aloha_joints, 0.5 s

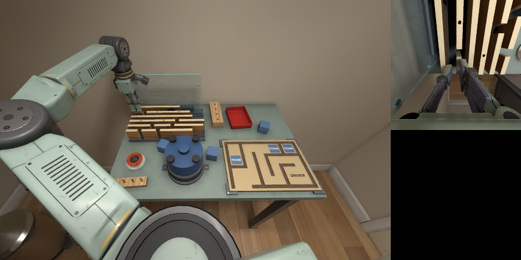R joints -49 106 94 76 74 91 77, 816 112 94, -1 0 -100, -97 22 1, 15. Torso joints 615. Base. Head -14 49. Camera 232 -19 542, 64 -16 -75, -24 -97 0
[-0.858, 1.846, 1.638, 1.322, 1.285, 1.581, 1.341, 0.13, 0.615, 0.000, 0.000, 0.000, -0.240, 0.850]

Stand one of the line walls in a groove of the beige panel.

[-0.882, 1.839, 1.641, 1.363, 1.291, 1.564, 1.319, 0.13, 0.615, 0.000, 0.000, 0.000, -0.239, 0.850]
